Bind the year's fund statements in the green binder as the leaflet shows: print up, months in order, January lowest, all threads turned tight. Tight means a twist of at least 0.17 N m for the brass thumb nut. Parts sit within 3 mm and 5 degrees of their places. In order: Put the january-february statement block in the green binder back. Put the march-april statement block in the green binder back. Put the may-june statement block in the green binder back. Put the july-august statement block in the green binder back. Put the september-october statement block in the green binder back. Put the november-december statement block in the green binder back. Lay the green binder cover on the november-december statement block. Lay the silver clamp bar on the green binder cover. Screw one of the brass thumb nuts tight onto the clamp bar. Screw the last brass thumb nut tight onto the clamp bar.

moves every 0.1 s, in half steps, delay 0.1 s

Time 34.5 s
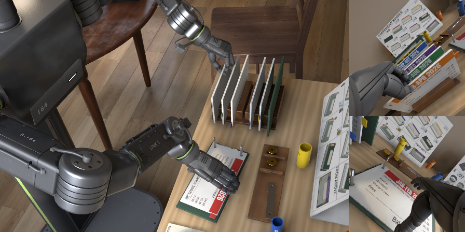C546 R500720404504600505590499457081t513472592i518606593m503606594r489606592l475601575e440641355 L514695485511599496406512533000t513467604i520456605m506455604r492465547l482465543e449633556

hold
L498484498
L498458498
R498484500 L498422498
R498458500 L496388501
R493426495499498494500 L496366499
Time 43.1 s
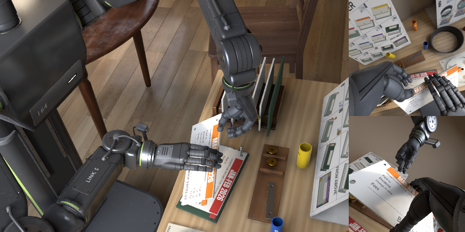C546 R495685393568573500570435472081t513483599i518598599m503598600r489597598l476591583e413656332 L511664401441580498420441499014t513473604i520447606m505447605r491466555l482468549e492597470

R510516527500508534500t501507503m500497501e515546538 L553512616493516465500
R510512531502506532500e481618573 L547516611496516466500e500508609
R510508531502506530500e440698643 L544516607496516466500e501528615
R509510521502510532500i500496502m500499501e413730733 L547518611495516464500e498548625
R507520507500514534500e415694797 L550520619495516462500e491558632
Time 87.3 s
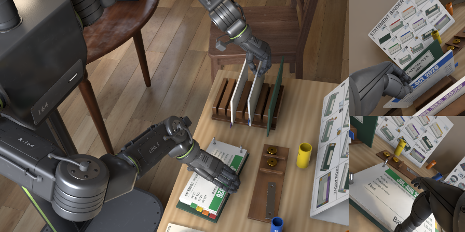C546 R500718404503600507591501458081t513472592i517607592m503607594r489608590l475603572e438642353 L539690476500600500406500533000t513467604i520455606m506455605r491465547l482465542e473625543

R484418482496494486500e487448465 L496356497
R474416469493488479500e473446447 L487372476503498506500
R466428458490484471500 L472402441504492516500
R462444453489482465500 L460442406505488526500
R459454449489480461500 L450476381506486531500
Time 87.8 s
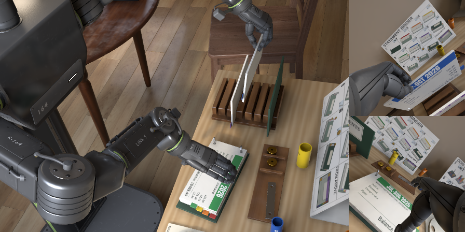C546 R497703400513599504592490463081t513472592i517607592m503607594r489608590l475603572e435633345 L537665473497600500405497532000t512466604i520455606m506455605r491465547l482465542e472621543

R460456453489480461500 L445498372507484535500
R460454459489480461500e444490445 L443508368505484536500e572444386
R465448466489480459500e445488451 L441512369505484538500e562434375
R468442472491480459500e446488455 L443512368505484536500e553434366
R471436476491480459500 L443514368507482535500e545448363
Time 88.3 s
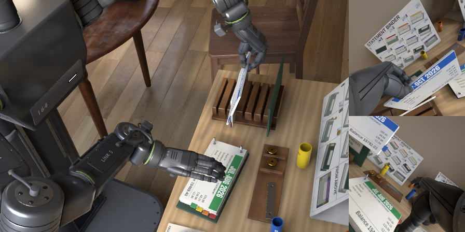C546 R491693391539592500590462478081t513472592i517607592m503607594r489608590l475603572e424630333 L526664448473596503406473521000t512466604i520455606m506455605r491465547l482465542e487610523

R473432481489480461500e440504457 L443514368507482535500t505469482i495517491m497517490r500499499e536456354
R478428487489480461500e436512460 L443514368505482536500e528472355
R480426488489480459500e439508464 L441514369505482536500e517480355
R483430492489480461500 L441514369505482536500e510492356
R485440494492484467500 L441516371505484536500e504508356
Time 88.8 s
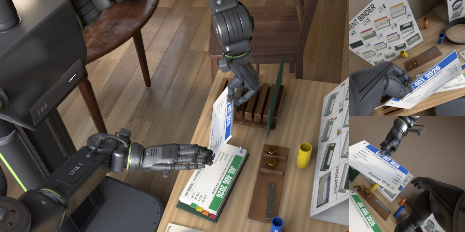C546 R487679387563578501578437493081t513472592i517607592m503607594r489608590l475603572e412630325 L514667421449586502414449508000t512467604i521456605m506455605r491464547l482465542e494600494

R489458495493488477500 L446514378502484534500e495510366
R494476499 L452514393502486530500e489516384
L463510420501490522500
L478504454500494512500
hold
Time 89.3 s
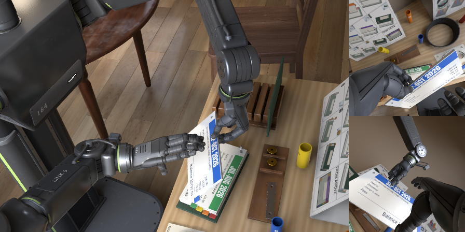C546 R485670386574567503567426502081t513472592i517607592m503607594r489608590l475603572e406629322 L503669397431572499428431498000t512467604i522456605m506455605r491464547l482465542e493602468

hold
hold
hold
Lt506469483i494516492
hold
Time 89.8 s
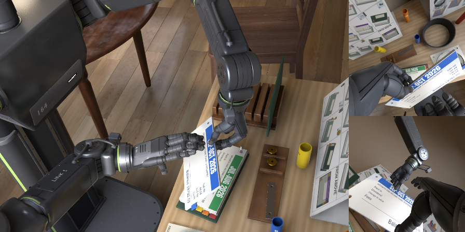C546 R485670386574567503567426502081t513472592i517607592m503607594r489608590l475603572e406629322 L502669394429571497429429497000t512467604i522456605m506455605r491464547l482465542e493603466

L499500504
R499500504 L501500506
hold
hold
R498498502
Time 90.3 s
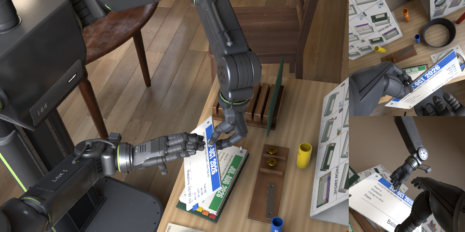C546 R485670386574567503567426502081t513472592i517607592m503607594r489608590l475603572e407629322 L502670395429571497429429497000t513467604i521456606m506455605r491464547l482465542e493603466

hold
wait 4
R510510503498500500500
R523520503496500502500
R535530504495500505500
R539534503493500505500
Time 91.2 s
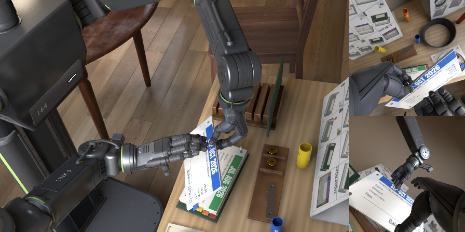C546 R487672387574568502567426503081t513472592i517607592m503607594r489608590l475603572e408630322 L502670395429571497429429497000t513467604i521456606m506455605r491464547l482465542e493603466

R539536503493500505500
R534532502493502505500 Lt506469482i494517491
R522522501
hold
hold
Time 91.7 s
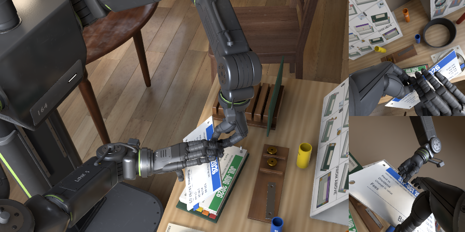C546 R495679387571570499570429506081t513472592i517607592m503607594r489608590l475603572e413632326 L503670395429571497429429497000t513467604i521456606m506455605r491464547l482465542e493603466

R500500502
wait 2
Rt500506504i500493505m500495504r500494504l502495505
R498498500t500510507i500488508m500489508r500489508l502491509
Rt500506505i500498501m500499500r500494504l501496504
Rt500503501i500500499m500502498r500498502l500499501
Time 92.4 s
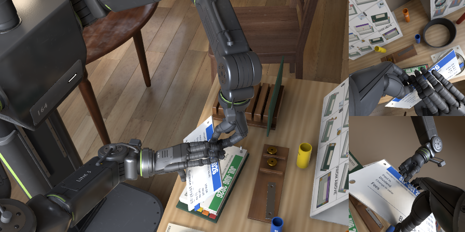C546 R495679387571570498570429506081t513476596i517601597m503602598r489602595l476597578e414633326 L503670395429571497429429497000t513467604i521456606m506455605r491464547l482465542e493603466

Rl500501499
Rt500503501i500498502m500499501r500498501l500499501
Rt500505502i500497502m500497501r500497502
Rt500506503i500496502m500496502r500497502l500499501
Rt500507503i500495502m500496502r500497502l500498501
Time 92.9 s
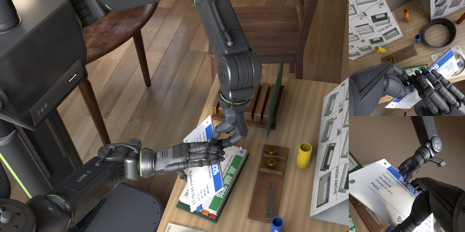C546 R495679386571570498570429506081t513481598i517600598m503602597r489599597l476595580e414632326 L503670395429571497429429497000t513467604i521455606m506455605r491464547l482465542e493603466

hold
Rl500499501
Rt500506503m500499501r500497501
Rt500507503i500496503l500499501
Ri500495503m500499501
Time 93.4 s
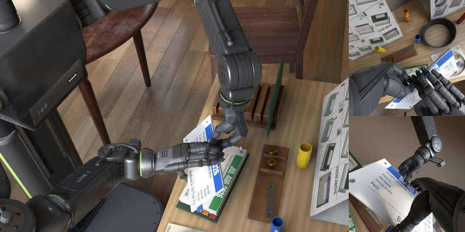C546 R495679386571570498570429506081t513482599i517598598m503599599r489598598l477593582e414632326 L503670395429571497429429497000t513467604i521455606m506455605r491464547l482465542e493603466

Rt499508503i500494503m500498501l500498501
Rt499509503m500497501l500498501
Lt504476488i495514494m498513493
Rm500498501 Lt501491497i498505498m499504498
Lt500501500i501500500m499500500
Lt500501500i501499500m500499500
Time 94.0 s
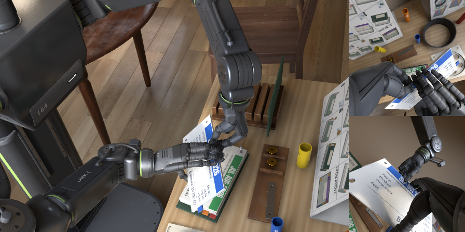C546 R495679386571570498570429506081t512483599i517598599m503597600r489597598l477591584e414632326 L503670395429571497429429497000t513467604i520454606m507455605r491464547l482465542e493603466

Lt500501500i501499500m500498500
Lt500502499i500498499m500498499
Lt500505500i501492500m500494499r500501501l500500501
Li499493499l501502502
R498498502 Li499497499m499497500r500500504l500501503
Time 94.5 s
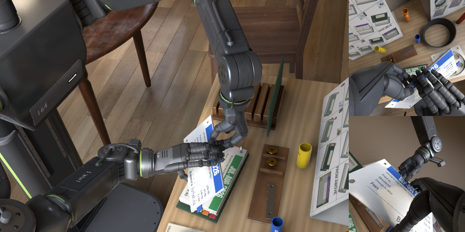C546 R495679386571570498570429506081t512483599i517598599m503597600r489597598l477591584e414633326 L503670395429571497429429497008t513471604i522450606m506450605r491464547l481465543e493603466

Lr500501503l501502505
L500496502i499501500r500501506
R501502506503504506500e513494508 L515482504l500500503
R502508512504508512500 L532468510500500498500t499500500r500500504l500500502e495488493
R505514520507514519500 L545464538499504490500i500501500e495470521
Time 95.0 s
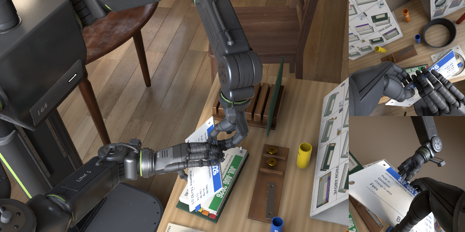C546 R495679387571570498570429506081t512483599i517598599m503597600r489597598l477591584e414632326 L503669395429571497430429497014t513474604i520447605m505447605r491466554l482467548e493603466

R505518526507516525500 L550472574497508480500r500500501e497460557
R508520529508520531500 L542488607496512472500l500500501e503466598
R508522531508520533500t501508503 L533504627496516468500e502474621
R508522531508522533500 L528512636496518466500e495480632
R508522529508522533500 L524518636495518464500e492496638
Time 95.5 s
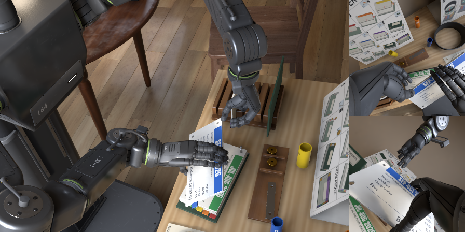C546 R496684391557582495582443493081t513483599i518598599m503597600r489597598l477591584e422631332 L513665409439579500421439502014t512474604i520448605m505447605r491466555l482467550e493596479

R508522527508522533500 L522518636495518464500e489522647
R506522528508522533500 L519518635493518465500e484546653
R508522527508520533500 L522518636493516465500e473560653
R508522527508520533500t499508503e538490543 L521518634495516464500e461572650
R508522527510520531500e540482547 L521520634495516464500e446578646
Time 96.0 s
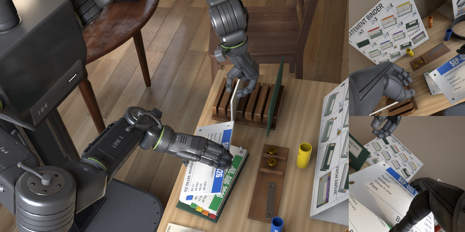C546 R498689397535593493591464477081t513482599i518598599m503597600r489597598l477591584e431630340 L519669438461592502409461515014t512474604i520448605m505447605r491466556l482467550e490600510

R508524527510522531500e539482549 L519520633495518464500e432592642
R507526525510522531500e537482552 L519520635495518464500e417600634
R507530525508522533500e535484554 L519524635495516464500e403600622
R505542524508520531500e531502550 L519536629496514466500
R505554522508518527500e526522547 L517550615498512470500
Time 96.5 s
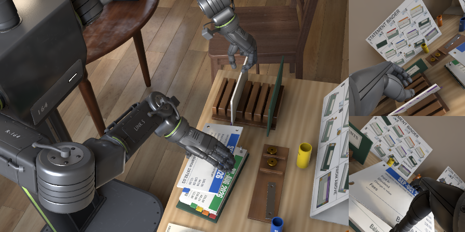C546 R499695402512599496591488461081t513482599i518597599m503597600r489597598l477591583e438627350 L524674465486599501405486528014t512474604i520448605m505447605r491466556l482467550e475619540

R504562514506512517500e516534532 L510564577499508478500
R501558506 L505566540
R498540502 L500552514
R498520498
hold
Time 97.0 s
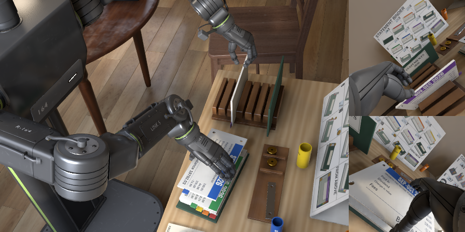C546 R500707405499600500589501454081t513482599i518597599m503597600r489597598l477591583e442632356 L527686481500600500406500533014t512474604i520448605m505447605r491466556l482467550e463629550

Rt498509503i500496502m500498501r501499501
hold
hold
Rt500508503r500496501
hold
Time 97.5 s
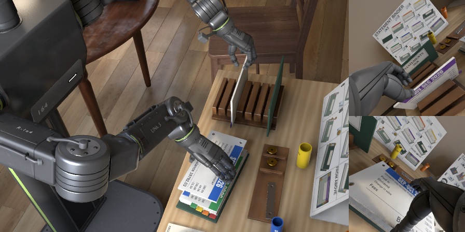C546 R499708405499600500589501454081t511482599i518598599m503597601r490598598l477591583e442633357 L527687481500600500406500533014t512474604i520448605m505447605r491466556l482467550e462629550

R498496496 L496496497
Rr500498501 L495496495
hold
hold
hold
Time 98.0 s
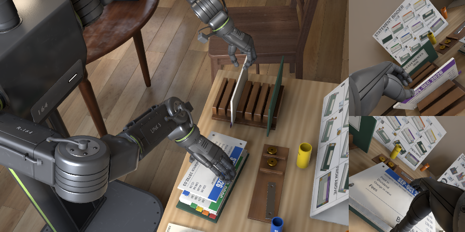C546 R500707405499600500589500454081t512482599i518598599m503597601r490597598l477591583e442633356 L527687480500600500406500533014t512474604i520448605m505447605r491466556l482467550e463629550

hold
hold
Rt501509503i499496501
hold
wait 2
R496506499503502496500 L498516500
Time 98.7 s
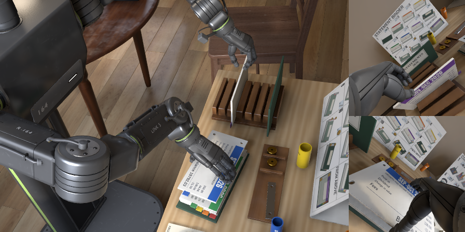C546 R500707405499600500589500454081t513483599i517598599m503597601r489597598l477591583e442633356 L527687480500600500406500533014t512474604i520448605m505447605r491466556l482467550e463629550

R496514499507502493500 L498530500
R496520499507502493500 L498536500500502500500
R496520499 L496532501
R496518501t498508502i500496502m501498500 L496526501
R498516500 L496522501
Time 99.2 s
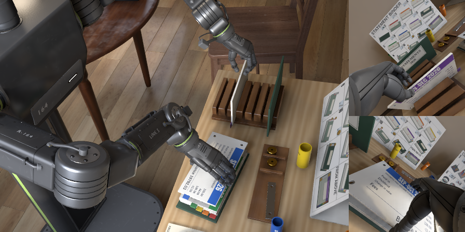C546 R499711405502600503588499453081t513483599i517598599m503597601r489597598l477591583e441635355 L527693480500600500406500534014t512474604i520448605m505447605r491466556l482467550e464629549

R498512500 L498514500
hold
Rt499506502i500494503m500496501r500496501 L498502498
hold
hold
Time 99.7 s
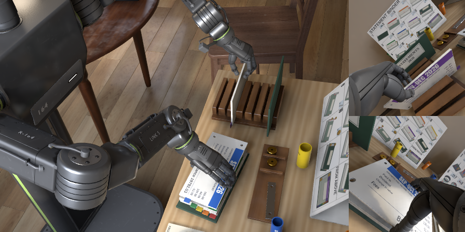C546 R499713405503600503588499453081t513484599i517599599m504598600r489597598l477591583e441637356 L527695480500600500406500534014t512474604i520448605m505447605r491466556l482467550e465629549

Rm500497501r500498501
hold
hold
hold
hold
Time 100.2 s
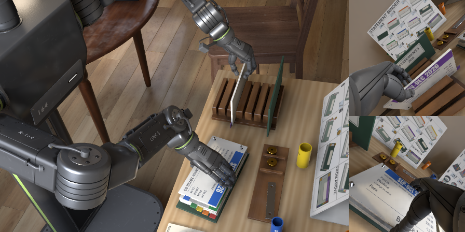C546 R499713405503600503588499453081t512483599i517598599m504597601r489598598l477591583e441637356 L527695480500600500406500534014t512474604i520448605m505447605r491466556l482467550e465629549

R498500500502500498500 Lt500496500i500504500m500505500
R496502501503498496500
R496504499505498495500 Lt500496500i500504500m500505500
R496504499505498495500 Lt500496500i500505500m500505500
R496508499505500495500 Lt500496500m500505500
R498512498i500496501r501497501 Lt500501500i500505500m500503500
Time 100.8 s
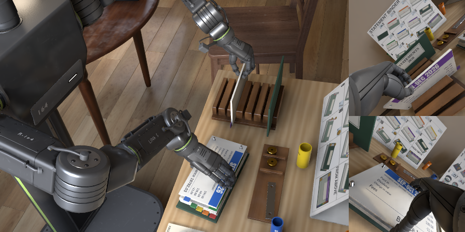C546 R499714405505600505589498454081t512483599i517598599m504597601r489598598l477591583e440638354 L527695480500600500406500534004t512469604i520453605m505453605r491466556l482467550e465629549

R498516498 Lt501493498i499503499m500503498
R498516498 Lt503479491i497508496m499508495r500500498l501500498
R498510500 Lt505467483i496513493m499513492
Lt505467481i496515492m499515491r500500497
Li497516492l501500498
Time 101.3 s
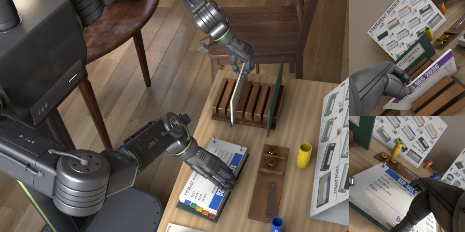C546 R499717405506600507588498453081t512483599i518598599m504597601r490598598l477591583e440641354 L527695480500600500406500534000t512467604i519455605m504455605r491466554l482467549e465629549

Lt505469482m499516490r500500498
Lr500500498l500500498
Lr500500498l500500498
hold
Lr500500498l500499498
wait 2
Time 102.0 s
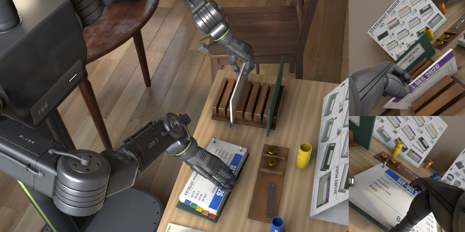C546 R499717405506600507588498453081t512483599i518598599m504597601r490598598l477591583e440641354 L527695480500600500406500534000t513467604i522456605m505456605r492466549l482466544e465629549

Rt500503501i500498501m500498500r500498501 Li494515492r500499498l500499499
Rt500501500i500500501m500500501r500500501
Rt500499499i500501499m500501499r500501499l500501499
Rt498498499i500501499m500502499r500502498l500502499
Rt500497499i500502498m500502498r500502498l500503498
Rt500497499i500503498m500503498r500503498l500503498
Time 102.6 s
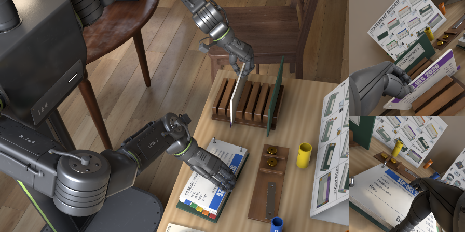C546 R499717405506600507588498453081t512482598i518599598m504599600r490599597l476592583e440641354 L527695480500600500406500534000t513467604i520455605m505455605r492465548l482465543e465629549

Rt500491494i500508494m500507494r500508494l499510491
Ri500506496m500507495
Rl499506493
Rt501499498
hold
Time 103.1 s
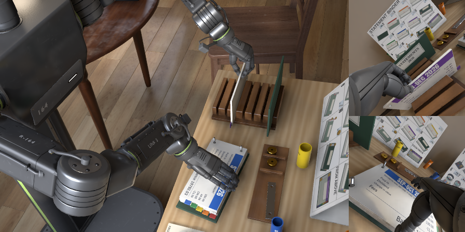C546 R499717405506600507588498453081t512472592i518607593m503607594r490608591l475602574e440641354 L527695480500600500406500534000t513467604i520455605m505455605r492465548l482465543e465629549

hold
L498484500
L498458500
R498486498 L498422498
R496464499 L496390499
R493436495498496496500e498460484 L496366499
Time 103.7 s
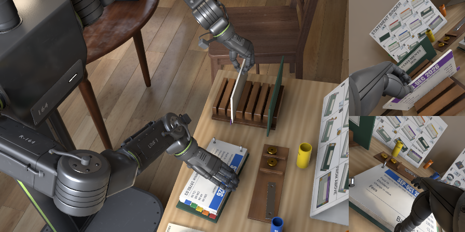C546 R499716405506600507588498453081t513472592i518607593m503607594r490608590l476601575e440641354 L527690481500600500406500534000t513467604i520455605m505455605r492465548l482465543e463629549

R489412489496492488500e492440473 L496356497
R482404482493488479500 L491372475501496506500t503469482i496516492m499515491r500499499
R475414477490484471500 L480402438502492516500
R472428471487480465500 L471442401505488526500
R472438469487478463500 L466476375506486531500
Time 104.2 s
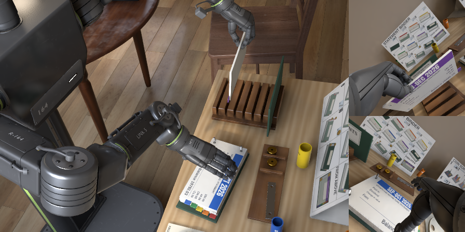C546 R497701403515599504590488459081t513472592i518607593m503607594r490608590l475601574e437631348 L526665477498600500405498532000t512467604i520455605m504455605r492465547l482465543e465626549

R470444468487478463500 L462498366507484535500e601424392
R470444470489478461500 L460508362505484538500e591414377
R468444470489476461500 L460512362505484536500e581416362
R468446470489476461500 L460512362505482536500e568420354
R470446470487478461500 L460512362507482535500e555434352
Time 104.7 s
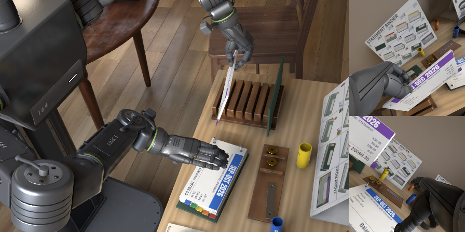C546 R493688396541591500588461475081t513472592i518607593m503607594r490608590l475602574e429626338 L519664451473596502406473522000t512467604i520455605m504455605r492464547l482465543e484610527

R470446470487478461500 L460512362507482535500e547456347
R470446470487478461500e435506450 L460514362505482536500e537470346
R470446470487478463500e422520444 L460514362505482536500e526484345
R470450472489478465500e418532446 L460516362505482536500e518500346
R474456473490482469500e419534454 L460516362505484536500e507508348
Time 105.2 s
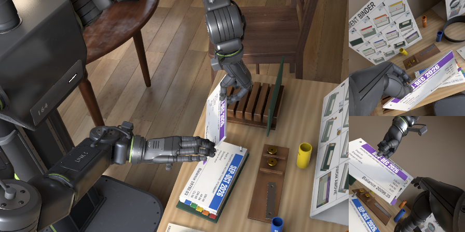C546 R488677390563577500577437493081t513472592i518607593m503607594r490608590l475602574e417625328 L510666423449586502414449508000t512467604i520455605m504455605r492464547l482465543e494600496

R481468480493486477500e437530466 L461514370502484534500e498514359
R488482487 L467512385502486530500e492522376
R494492497497496492500 L475508415501490522500
L486504453500494512500
L494502483
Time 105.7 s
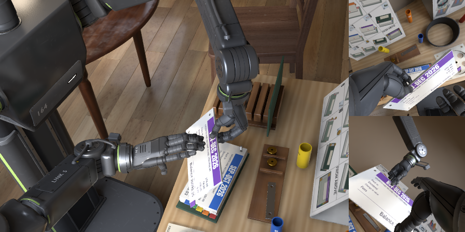C546 R485670386574567503567426503081t513472592i518607593m503607594r490608590l475602574e406629321 L503669397431572499428431497000t512467604i520455605m504455605r492464547l482465543e494603468

hold
R498500502
hold
hold
hold
hold
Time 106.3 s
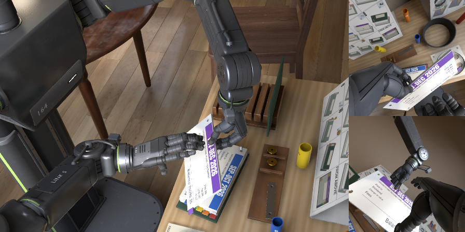C546 R485671386574567503567426503081t513472592i518607593m503607594r490608590l475602573e406630321 L502669394429571498429429497000t512467604i520455605m504455605r492464547l482465543e494604466

R501500504 L499500504
hold
hold
hold
L498498502
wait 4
Li495517491r500499500
hold
hold
R510510503502500502500
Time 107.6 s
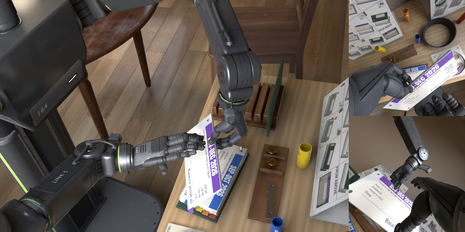C546 R485671386574567503567426503081t513472592i518607593m503607594r490608590l475602573e406630321 L502669395429571497429429497000t512467604i520455605m504455605r492464547l482465543e494604466

R523520503
R533530506502502502500
R537534505500502502500
R539534505502502504500
R535532506e531512518
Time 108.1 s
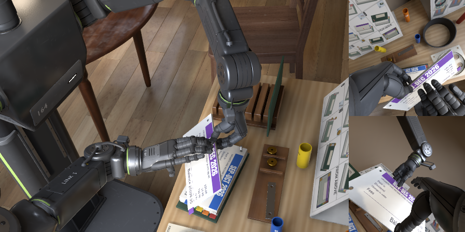C546 R490675387574568503568426502081t513472592i518607593m503607594r490608590l475602573e409633323 L502670395429571498429429497000t512467604i520455605m504455605r492464547l482465543e494604466

R523522505e522508513 L498498502
hold
hold
hold
hold
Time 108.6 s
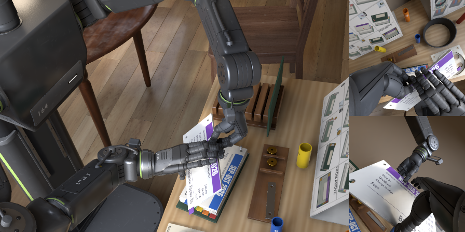C546 R495679387573569504569427501081t513472592i518607593m503607594r490608590l475602573e413635326 L502669395429571497429429497000t512467604i520455605m504455605r492464547l482465543e494604467

Rt500504504i500493505m500494505r500494504l501495505
Rt500509507i500489508m500489508r500489508
Rt500510507i500494504m500494504r500490507l501495505
Rt500505504i500494504m500494504r500495503l500496503
Rt500497498i500497501m500500499r500496503l500496503
Rt499499498i500495502m500499499r500499501
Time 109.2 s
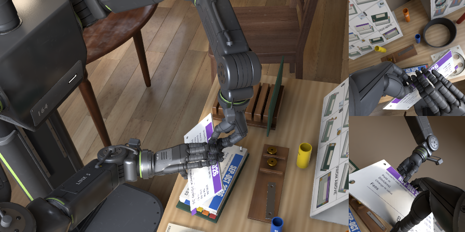C546 R495679387573569504569427501081t513479598i518600598m504599600r490598598l477595581e413635326 L502670395429571497429429497000t512467604i520455605m504455605r492464547l482465543e494604467

Rt499502500r500499500
Rt500508503i500493503m500497502r500497501l500497502
Ri500493503m500496502r500498501l500497502
Rt500506503i500491504l500497502
Ri500490504m500496502r500497501l500498502
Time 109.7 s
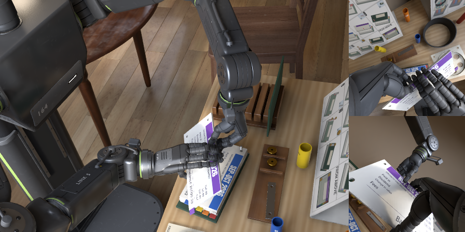C546 R495679387573569504569427501081t513481598i518597599m504596601r490596599l477590584e413635326 L502670395429571498429429497000t512467604i520455605m504455605r492464547l482465543e494604467

hold
Rt499505502m500497501 Lt502476488i496514493m500512493
R500500502 Lt500491497i499505498m500504498
Lt500501500i499499500m500499500
hold
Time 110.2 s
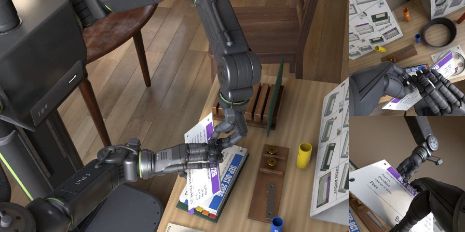C546 R495679387573568504568427501081t513481599i517597600m503595602r490595599l477588586e413635326 L502670395429571498429429497000t513468604i523455605m505455605r492464547l482465543e494604467

Rt498505502m500498501 Lt500501500i499498500m500498500
Lt500502500i499498500m499498500
Lt500505500i500496500m499495500r500501501l500500501
Lt500504500i499496500m500495500r500500503l500501503
Li499496499m501496499r500501503l500501502
